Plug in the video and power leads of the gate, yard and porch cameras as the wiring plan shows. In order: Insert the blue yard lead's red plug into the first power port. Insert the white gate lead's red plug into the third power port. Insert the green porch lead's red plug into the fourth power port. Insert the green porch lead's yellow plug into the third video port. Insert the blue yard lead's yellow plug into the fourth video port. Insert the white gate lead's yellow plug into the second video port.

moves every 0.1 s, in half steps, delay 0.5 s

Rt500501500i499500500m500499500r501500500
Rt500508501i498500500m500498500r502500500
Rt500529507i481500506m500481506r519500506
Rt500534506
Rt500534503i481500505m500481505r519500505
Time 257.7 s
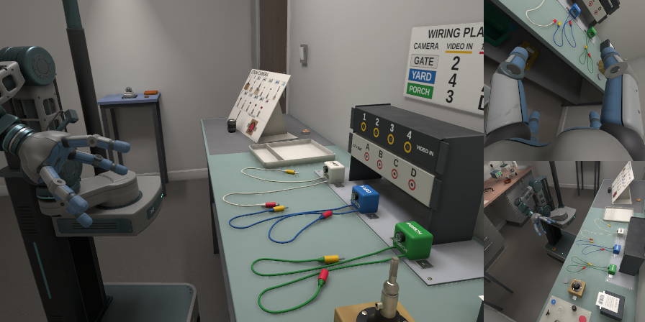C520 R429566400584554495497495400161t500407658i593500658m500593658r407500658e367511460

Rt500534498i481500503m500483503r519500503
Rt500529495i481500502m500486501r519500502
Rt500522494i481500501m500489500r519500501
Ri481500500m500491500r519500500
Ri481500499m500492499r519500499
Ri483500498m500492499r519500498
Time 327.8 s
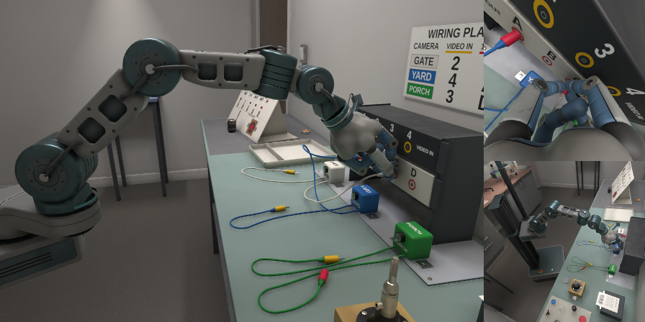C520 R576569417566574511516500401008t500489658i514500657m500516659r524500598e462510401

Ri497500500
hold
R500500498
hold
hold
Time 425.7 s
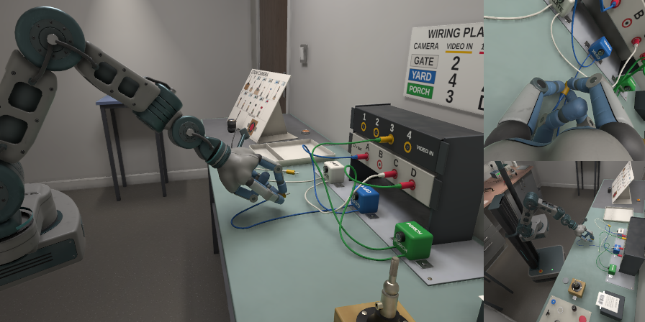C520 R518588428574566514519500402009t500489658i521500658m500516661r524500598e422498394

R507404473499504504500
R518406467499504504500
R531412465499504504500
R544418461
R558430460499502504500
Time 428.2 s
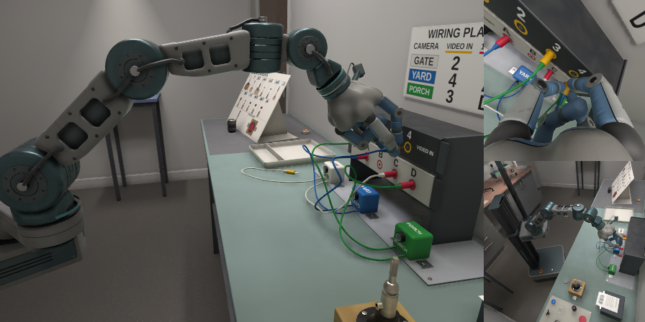C520 R572552408568573506509499400008t500490658i520500658m500517661r524500598e457510395

hold
hold
R498500500
R496498497
R496498497
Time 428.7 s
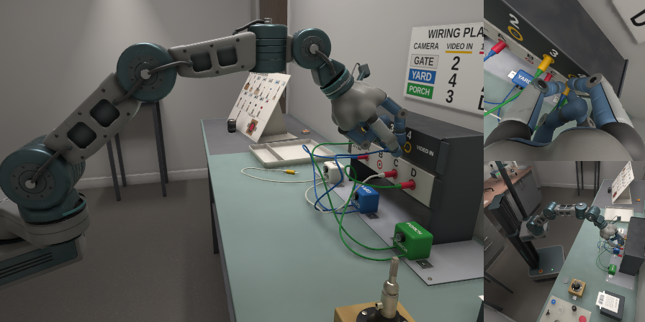C520 R575553409567574502503500400008t500490657i520500657m500517661r524500598e460512399

hold
hold
hold
R502500502501502496500
R504502503499504494500
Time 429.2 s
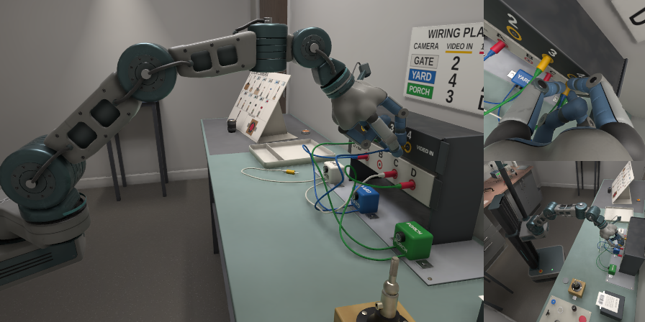C520 R574553409567574502503500400008t500490657i520500657m500517661r524500598e460512399

R502502500499504496500
hold
hold
hold
R504500503
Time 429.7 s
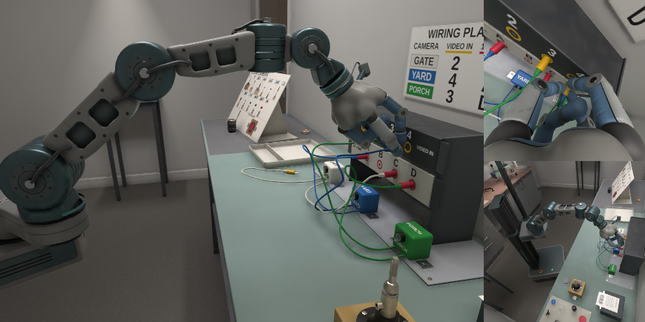C520 R575553409568573501502500400008t500490657i520500657m500517661r524500598e459511399

R506500503
hold
hold
hold
R504500501
R508500501
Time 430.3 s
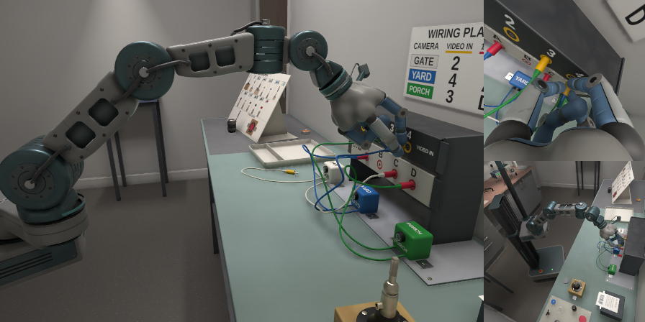C520 R575553409569573500501500400008t500490657i520500657m500517661r524500598e459511399

R510500502
R508502501
R506502501
hold
hold
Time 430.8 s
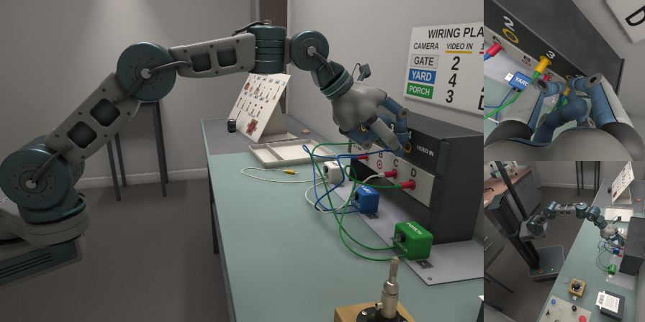C520 R576553410569572500501500400008t500490657i520500657m500517661r524500598e460512399

hold
Rt500495499m500504500
Ri499500500
Rt500495499
Rt500494500i500500501m500504500
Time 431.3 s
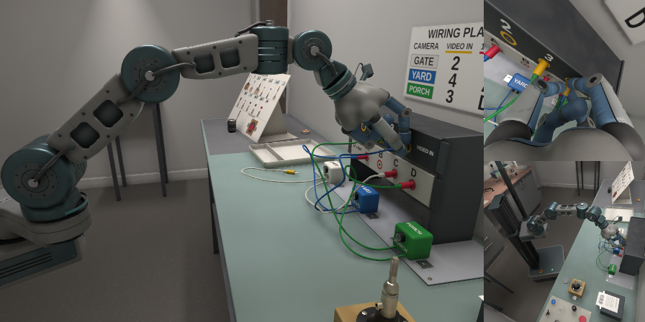C520 R577553410569573500501500400008t500490657i520500657m500517661r524500598e461513400

Rt500492502i502500502m500504500
Ri503500502
Ri504500501m500503499
Ri505500501m500501499
Rm500499499
Ri505500501m500497498
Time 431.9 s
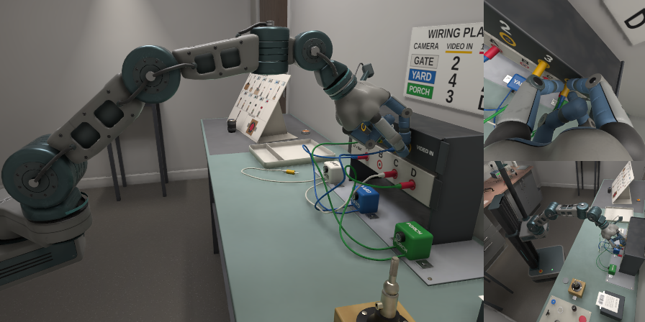C520 R577553410569572500501500400020t500483656i519500657m500522661r524500598e461513400

hold
hold
R489502492502490488500i505500502m500497498
R476504487502480478500e442482438
R472504485504478478500i503500502
R483508495503482482500t500501499i498500500
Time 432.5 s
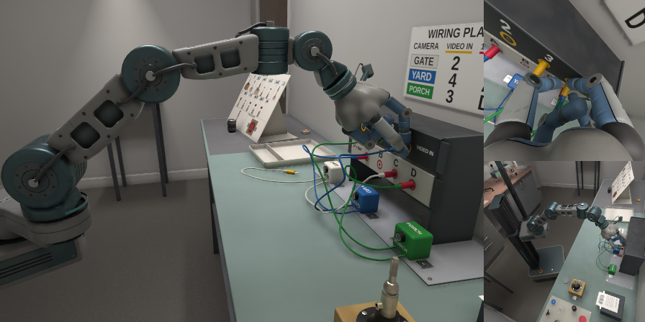C520 R577553410569572500501500400026t500478658i520500657m500523660r524500598e461513400

R493510503502490490500t500501500i496500499
Rt500501500
Ri494500498
Ri493500497
R500500498i491500496
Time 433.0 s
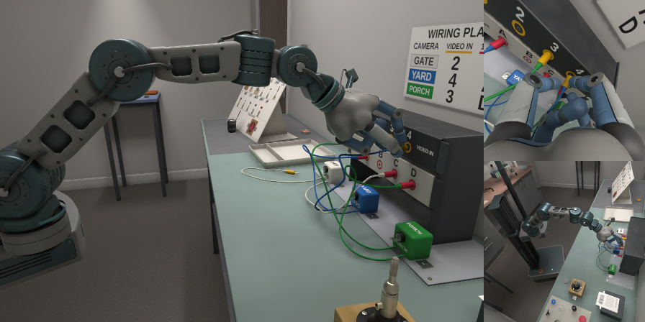C520 R573553408577563510513500401023t500478658i524500659m500520658r524500598e453510391

Ri492500495
Rt500511500i499500498m500493500
Ri504500500
Ri509500502m500493500
Ri512500504m500494500
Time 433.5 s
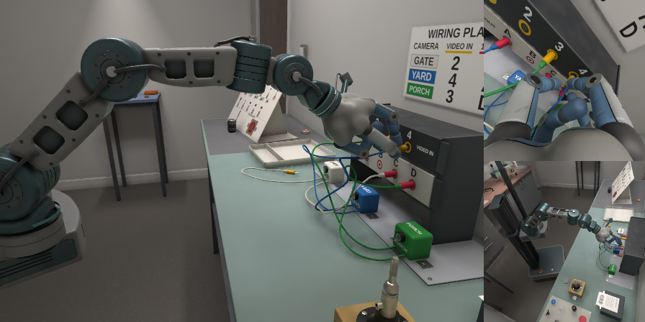C520 R573554408579560513516500401022t500479658i520500658m500520657r524500598e450510389

Rt500503499i510500504
Rt500504498i501500501m500494499
Rt500505498i495500499m500493498
Rt500506498m500491497
Rt500506497i496500499m500489496
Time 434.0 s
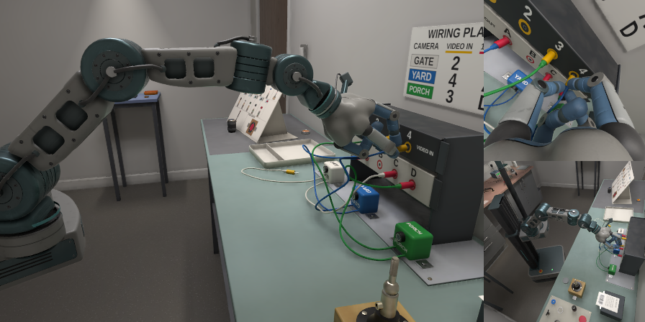C520 R573554408579560513516500401005t500489658i523500657m500513658r524500598e450510389

Rt500507496m500488494
Rt500508496m500488493
hold
hold
R504494503500500502500
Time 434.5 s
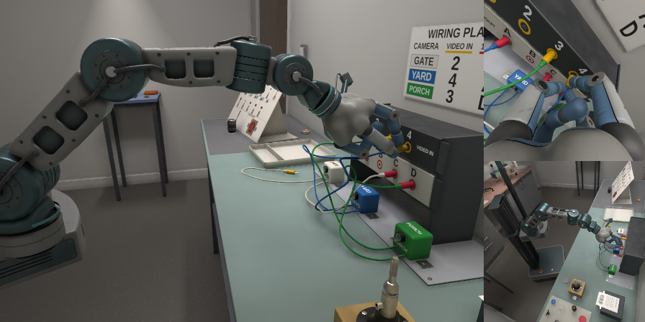C520 R573554408579560513516500401002t500490658i524500658m500511659r524500598e450510389

R506492503499500504500
R511494504
R517498505
R522500504
R523502506t500501499m500498498
R520502504m500497498
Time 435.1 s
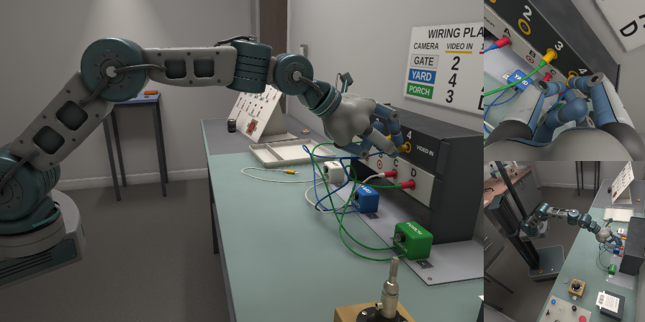C520 R573554408578561512516500401002t500490658i523500658m500511659r524500598e451510389

R518502503t500501498m500496497
Rt500502499m500494497
R516500503t500503499m500493497
Rt500504500m500492498
hold
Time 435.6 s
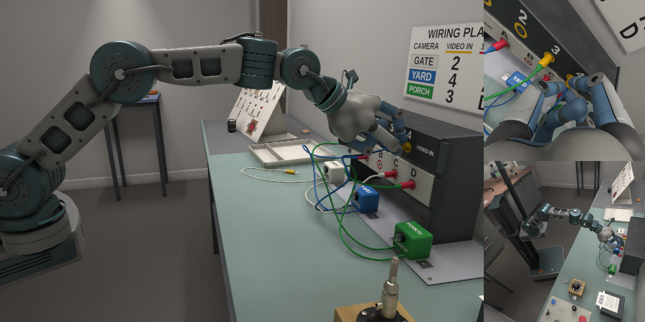C520 R575553409577562512516500401002t500490658i523500658m500511658r524500598e454511390

hold
R512502502
R508502501
R504502501
R500502500
R500502500
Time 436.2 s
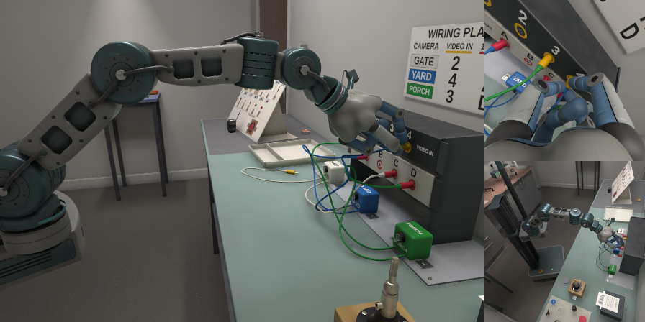C520 R575553409577563512516500401002t500490658i523500658m500511658r524500598e454511390

Rt500502498m500498498
Rt500503497m500498497
Rt500504496
R500500500t500506496m500495496
Rt500506497m500493496
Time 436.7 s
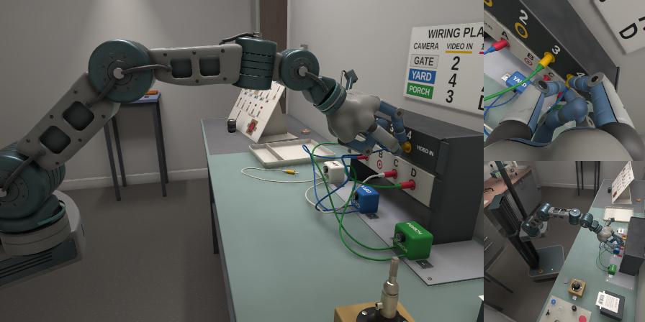C520 R575553409578562512516500401003t500489659i523500658m500511659r524500598e453510390

R498498498t500507498m500491496
R497498495
hold
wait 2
R499500496t500490498i507500499m500507500
hold
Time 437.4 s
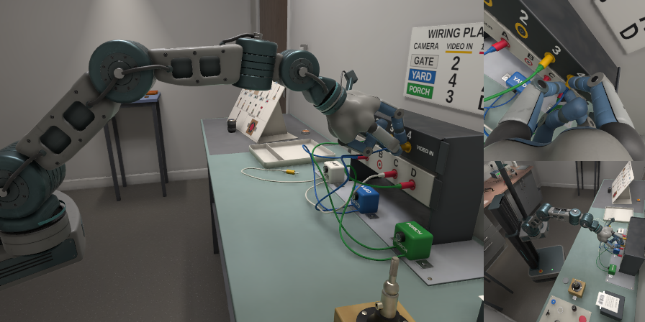C520 R575553409578562513516500401003t500490657i523500658m500512657r524500598e453510390

Rt500490498i506500500m500507500
Rt500492500m500506500
R499500504t500497501m500503500
Rt500501502m500501500
hold
hold
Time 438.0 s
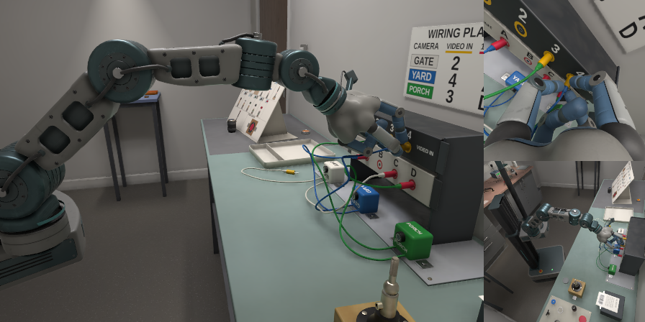C520 R574553408578562512515500401016t500482656i529500657m500516658r524500598e452510389

hold
hold
hold
hold
R502500502
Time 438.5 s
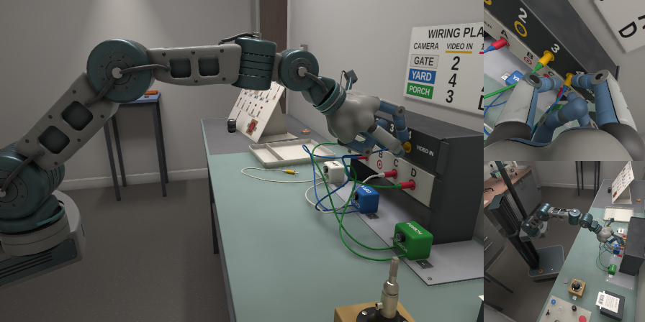C520 R574553408578562512516500401021t500480657i530500658m500520657r524500598e452510389

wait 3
R486482497
R470462498500500502500
R444444508501506508500
R424444527501510514500
R415456551503512519500
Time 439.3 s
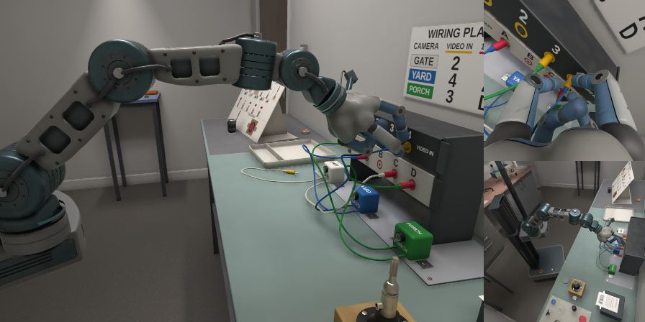C520 R575553408578562512516500401021t500480657i530500658m500520657r524500598e453510390

R418472568502514521500
R426488584502514523500e480482551
R434500594500514522500e491494559
R439510597500514520500
R447518602500514520500
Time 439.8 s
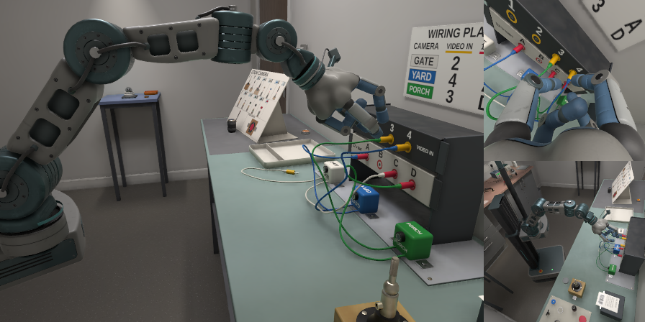C520 R561542412574567510511502401021t500480657i530500658m500520657r524500598e444503390

R453524603502516521500
R456530604502516521500
R463538603500514520500
R467542602500514520500
R472550598500514520500
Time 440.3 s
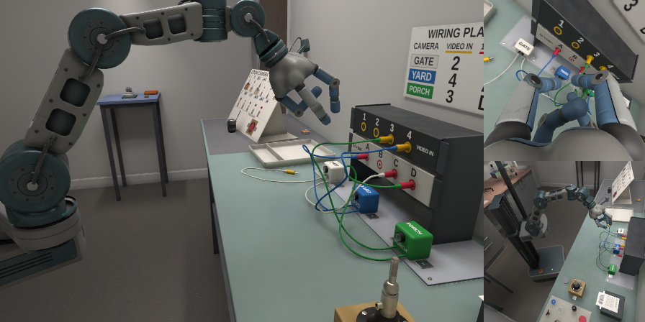C520 R542542437560580502497505400021t500480657i530500658m500520657r524500598e439498407

R476556595502514521500
R481566590503514519500
R487574583501512518500
R493582572501512518500
R497590560503514519500
